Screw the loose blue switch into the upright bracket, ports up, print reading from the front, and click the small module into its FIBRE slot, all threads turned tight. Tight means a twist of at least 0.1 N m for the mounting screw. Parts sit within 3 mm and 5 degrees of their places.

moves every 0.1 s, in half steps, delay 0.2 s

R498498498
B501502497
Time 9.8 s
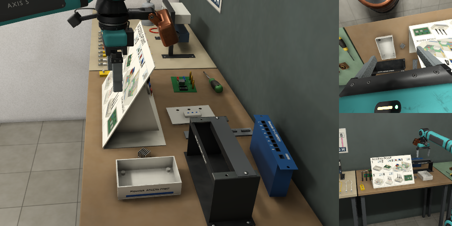C531 R474597448500600500477500597110

B503509489
B507518479
B511528467
B515537457
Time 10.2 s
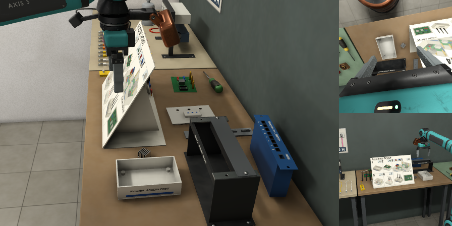C531 R475597447500600500478500598110

B519545447
B522551439
R498498502 B525556432
B527560427
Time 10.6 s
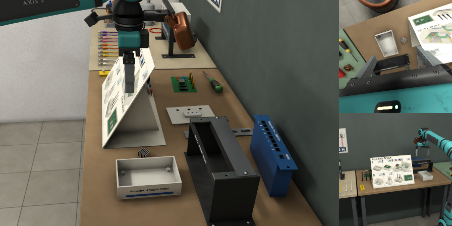C531 R486597448500600500494500600110

B529564423
B530566421
B530566420
B530565421
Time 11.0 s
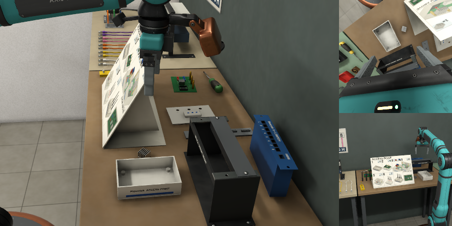C531 R499597445500600500513500599110

B529563423
B527560427
B524555433
B521550441
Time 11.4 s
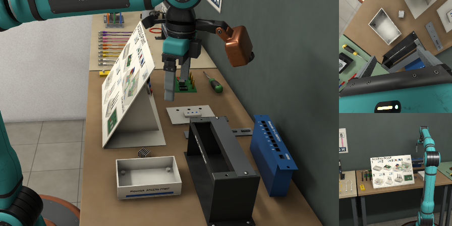C531 R513597439500600500534500594110

B518543449
B515535458
B511526468
B507517480
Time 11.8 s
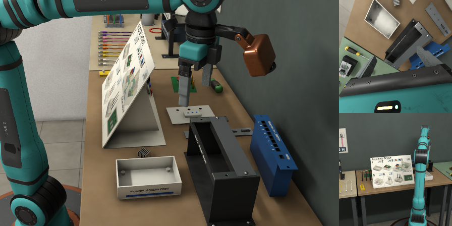C531 R523597432500600500549500587110

B503508491
hold
hold
hold
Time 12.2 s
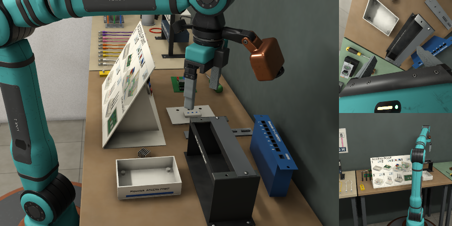C531 R525597430500600500554500584110

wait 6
R496496500
hold
hold
R507498507500486500460
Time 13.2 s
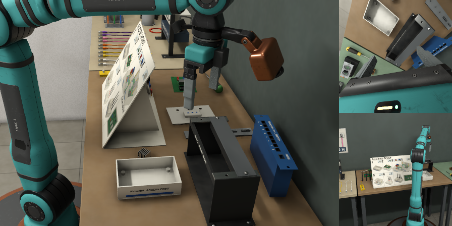C531 R525597430500600500554500584110

R520502514500468500460
R539506524500442500460
R553510531500420500477
R570514539500398500500
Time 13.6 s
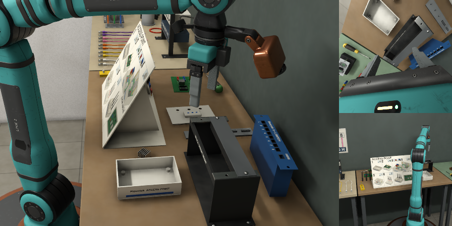C531 R527597431500600500544500590078

R581520544500384500500
R589528547502376500500
R595538545502374500500
R605552542502374500500
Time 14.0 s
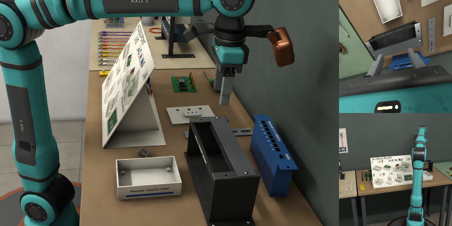C531 R539600437500600499485501599066

R612566539502374500500
R618578536502376498500
R618586530502382500500
R607586527500394498500
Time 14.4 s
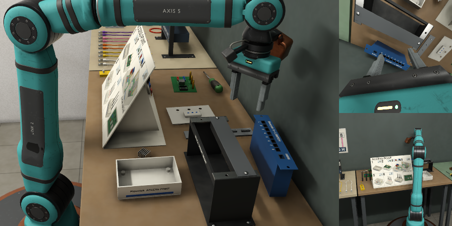C531 R558609445499600500421500561066

R593582521500410500500
R560568516500438498500
R531552507502466500500
R508530501
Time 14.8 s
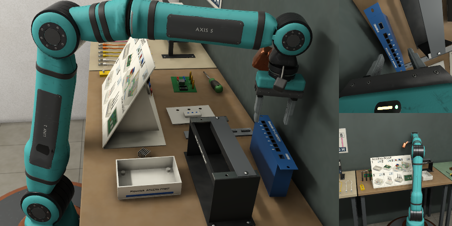C531 R576624449500600500400500504066

hold
hold
hold
hold
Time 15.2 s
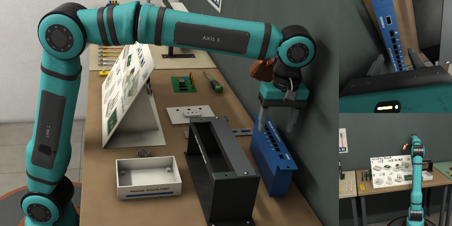C531 R579630450500600500400500495066

hold
hold
R498496498
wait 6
R498514498
R500532498
R500544498
R498542498498500500500
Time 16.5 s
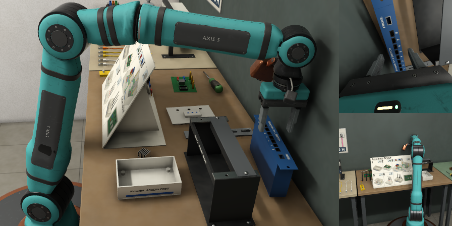C531 R579630450500600500400500495066

R498528498
hold
hold
hold
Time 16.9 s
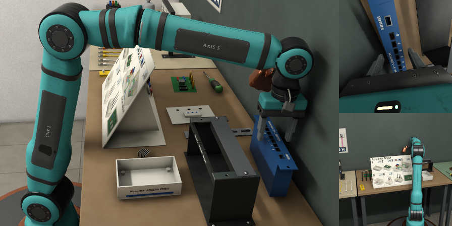C531 R579638449500600500400500495066

hold
R496496500500500500460
R496496500500500500460
R498496500500500500460
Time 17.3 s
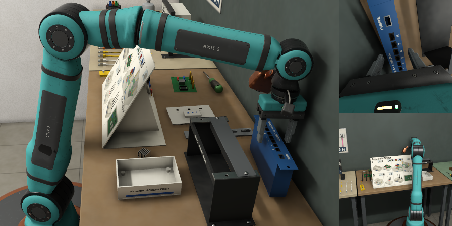C531 R579638449500600499400500495064

R498498500500500498490
R498498500500500498490
R498498500500500498490
hold
hold
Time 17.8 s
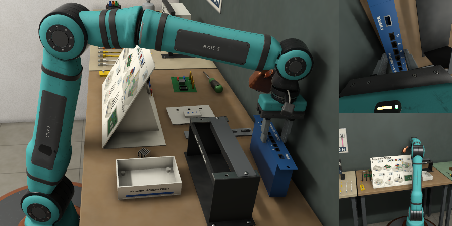C531 R579638449500600499400500495044

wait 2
R498482500
R498462500
R496430498
R492400497
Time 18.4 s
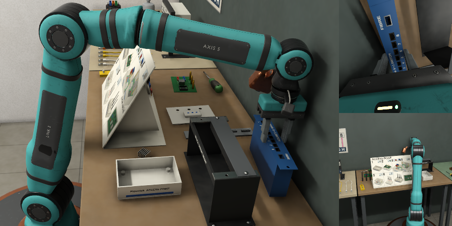C531 R580638450500600499400500495044

R485370489502498500500
R474356481
R452356467500494498500
R433370452500492498500
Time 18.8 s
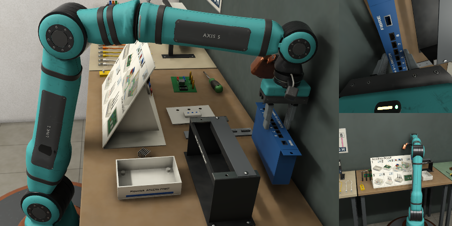C531 R579625449499600500400499495044

R413396434500490498500
R404426421500492500500
R405462419498492500500
R414488426498492500500
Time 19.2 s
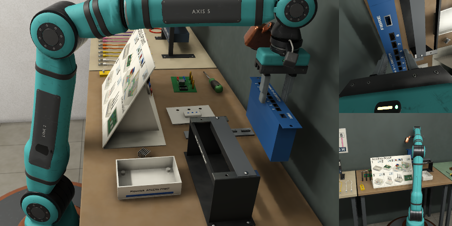C531 R569603442500600500400500490044

R434502442
R454504458500496500500
R474500479
R487496491
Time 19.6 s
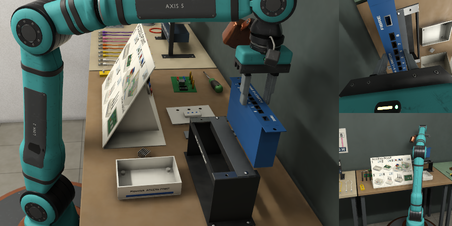C531 R555600429500600500401500486044

hold
hold
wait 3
R479494506
R459494514
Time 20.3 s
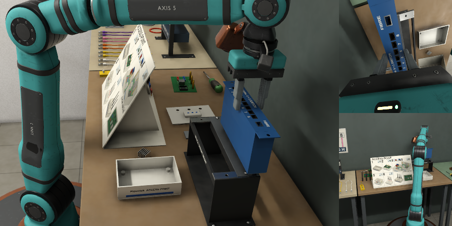C531 R552600426500600500401500485044

R430494525
R415494531
R422500528
R444504520
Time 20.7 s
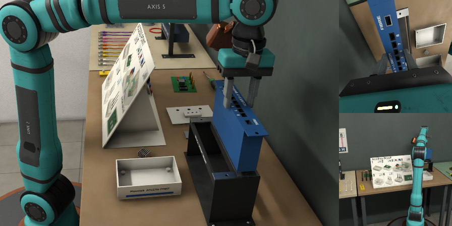C531 R545601429500600500401500485044

R471510511
R486512505
R494512503
R496510500
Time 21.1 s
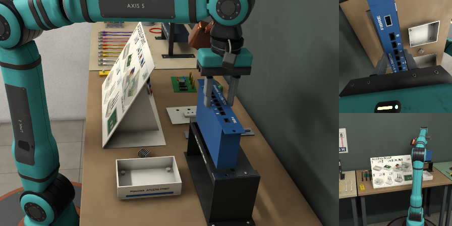C531 R536603432500600500401500485044

R498506500
hold
hold
hold
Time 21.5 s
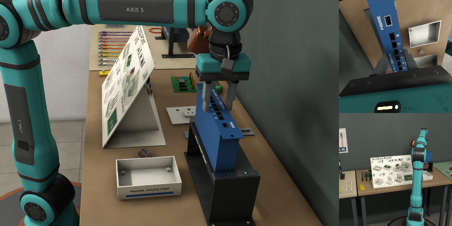C531 R535606432500600500401500485044

R498508500
R498524500
R498544500
R498552500
R498558500
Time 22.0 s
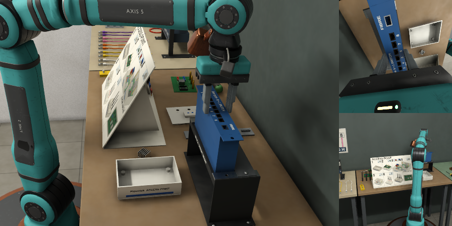C531 R535608432500600500401500485044

R498560500
R496560502
R496558502
R496546502
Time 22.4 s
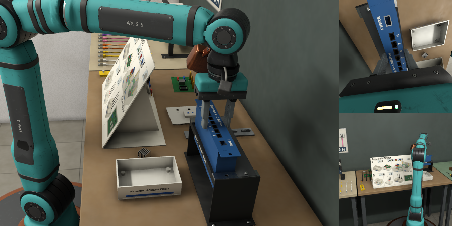C531 R536619432500600500401500485044

R498532500
R498516500
R498510500
hold
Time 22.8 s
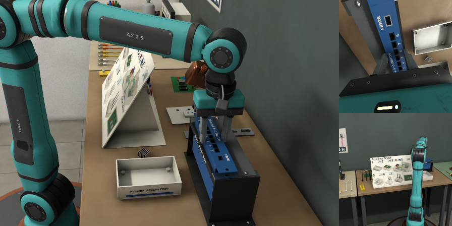C531 R536629432500600500401500485044

hold
hold
R498494500500500500500
hold
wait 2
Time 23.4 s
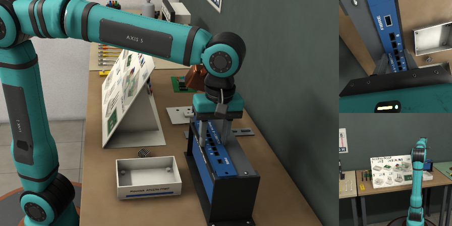C531 R536630432500600500401500485044

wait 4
R498494500500500500508
R498496500
hold
hold
R498504500
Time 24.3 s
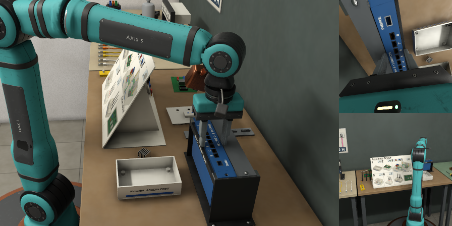C531 R536630432500600500401500485042

hold
hold
R498498500
hold
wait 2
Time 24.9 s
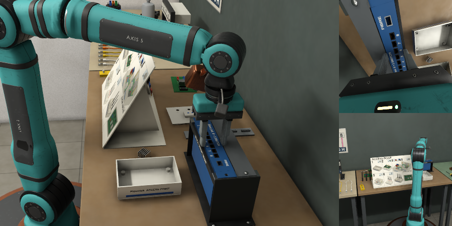C531 R536630432500600500401500485042

hold
R498498500500500500508
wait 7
R498498502
hold
hold
hold
hold
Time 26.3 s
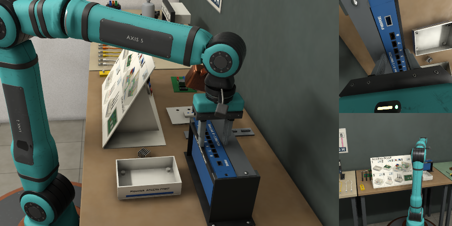C531 R536630433500600500401500485050

hold
R498480500
R496458502
R490422505
R479396512
R454380525
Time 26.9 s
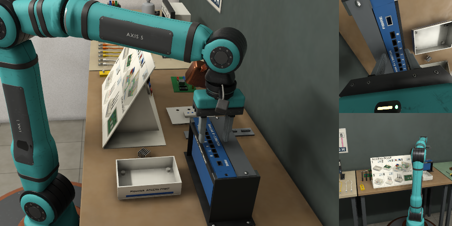C531 R535625433500600500401500485050

R426382540500498500472
R395406557
R374432567500498500500
R363460576500498500500
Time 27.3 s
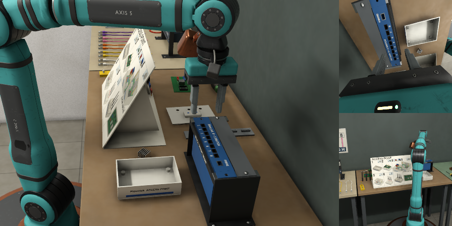C531 R527607437500600500401500484050

R362478584
R367492594
R376502603500498502500
R389510612
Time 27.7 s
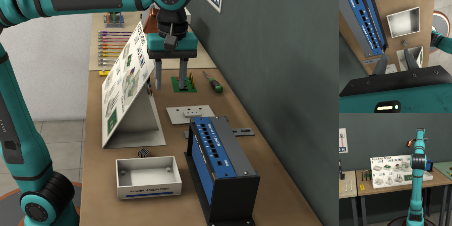C531 R505600451501600499401501483035

R403518618
R423524616502498500500
R439528615
R453528611
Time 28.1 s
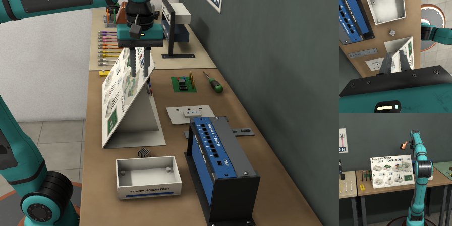C531 R484603472500600499402500482022

R461530610
R467532610
R469534610
R469534610
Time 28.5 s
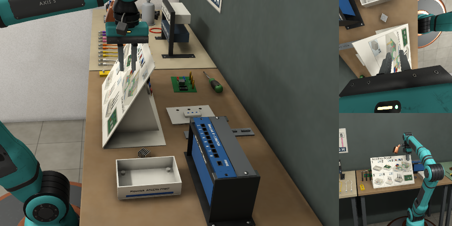C531 R477608490501600499402500482022

R469534610
R467532612502498500500
R467534616
R466536620
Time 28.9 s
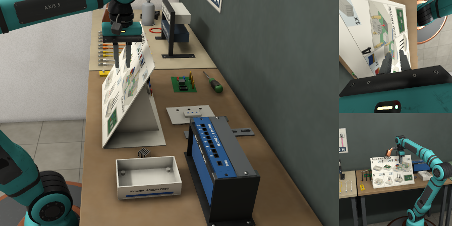C531 R472613506501600499402500482022

R464538626
R461540635
R460542643502498502500
R457546649
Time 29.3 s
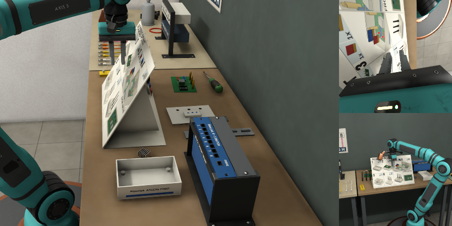C531 R465620529501600499402501481022

R455548653
R453548655
R453548657
R453548657
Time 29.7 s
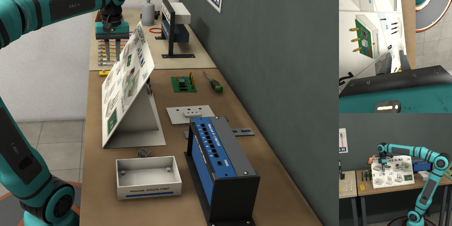C531 R459627551501600499402500480022

R453548657
R453548655502498500500
R456550643
R460552625
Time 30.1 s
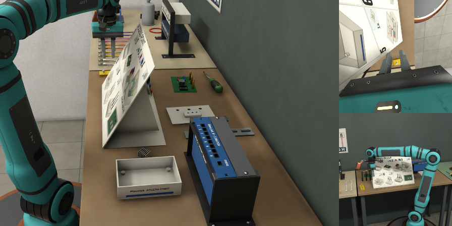C531 R450636580501600499402500480022

R471552591
R483548554
R492536523502500502500
R497520508
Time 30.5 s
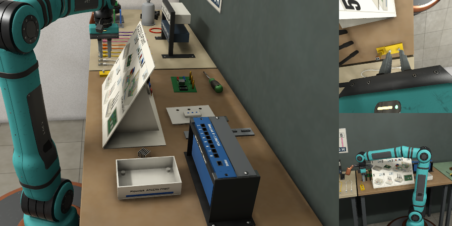C531 R445644596501600499402501479022

hold
hold
hold
hold
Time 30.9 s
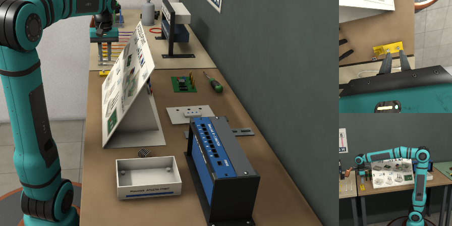C531 R444648598500600500402500479022

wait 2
R490512501
R482526504
R482542504
R488552501
R496552498
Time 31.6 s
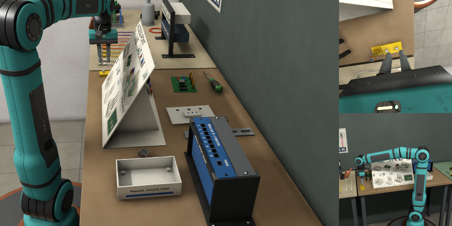C531 R443651599500600500402500479022

R498548498
R500530498
hold
hold
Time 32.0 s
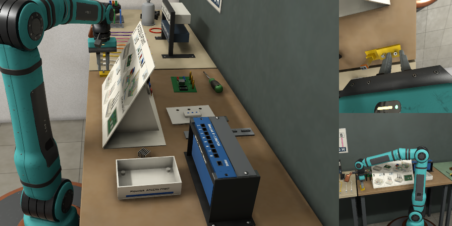C531 R442659599500600500402500479022

R498498500
hold
R498498500502500500478
hold
hold
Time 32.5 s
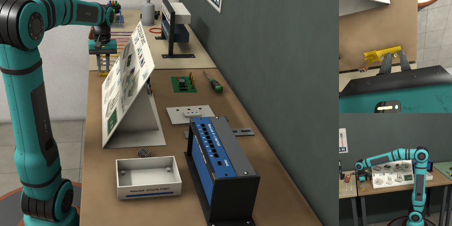C531 R442660599500600500402500479022

hold
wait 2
R498480498
R498460498
R502424498
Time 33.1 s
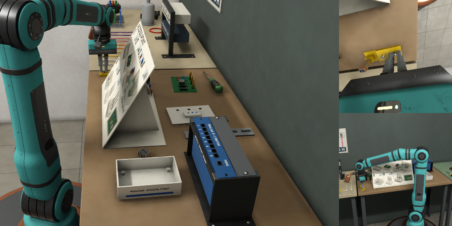C531 R442660599500600500402500479010

R508396499
R524370498
R542360498
R568364495498498498500
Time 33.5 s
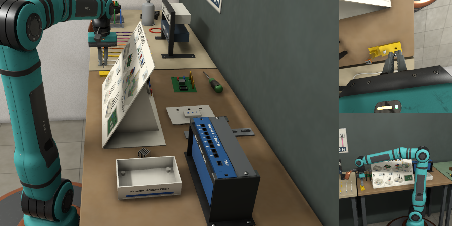C531 R443650599500600501402500479010

R592374495
R616394494
R632412491500498500500
R641432488
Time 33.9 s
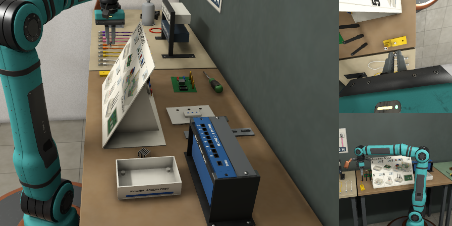C531 R453627599500600500402500479010

R647446481500496498500
R647456465500496498500
R643466443498494498500
R628474415498492498500
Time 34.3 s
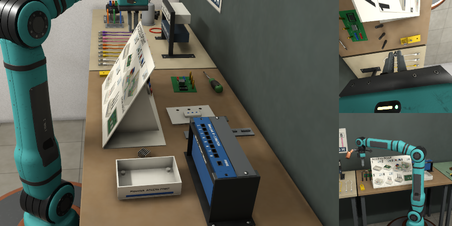C531 R479613596500600501403500477010

R612484392498490498500
R588494371500488498500
R568502356500488498500
R549510348500488498500
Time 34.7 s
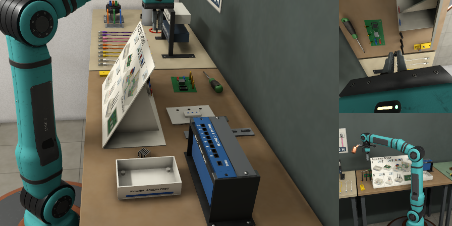C531 R499609585500600500404500473010

R539512343498488498500
R534516342498486498500
R532516342498486498500
R532516342498486500500
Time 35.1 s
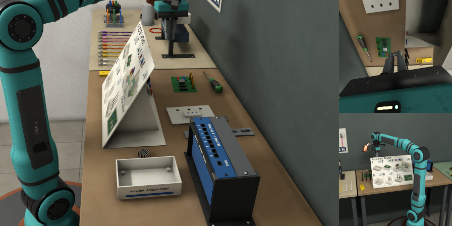C531 R510610560500600501406500467010

R532516342498488500500
R532516342498488500500
R532518342498488498500
R532516342498486498500
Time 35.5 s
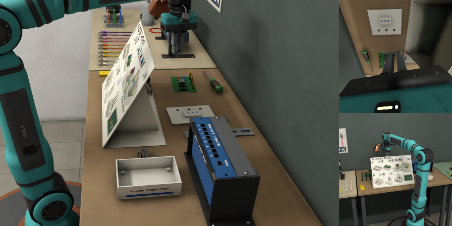C531 R516612533500600501409500459010

R532516340498486498500
R532516340496486498500
R532518340496488498500
R532518342496488500500
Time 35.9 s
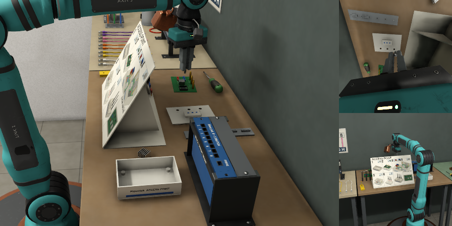C531 R522615507500600502412501452010

R533516346498488500500
R530514358498488500500
R524514379498490498500
R516520414
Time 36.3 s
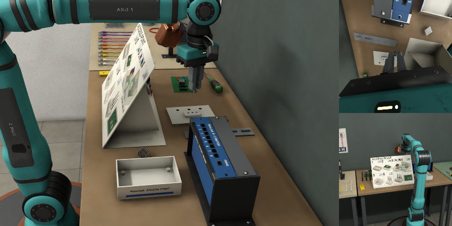C531 R527618480500600501416501445010

R509526449498496500500
R504522476
R501512492
hold
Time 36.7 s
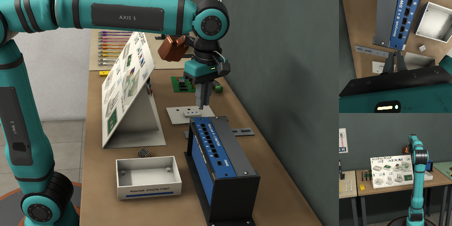C531 R531621463501600501419501442010

R498500500
hold
hold
hold
hold
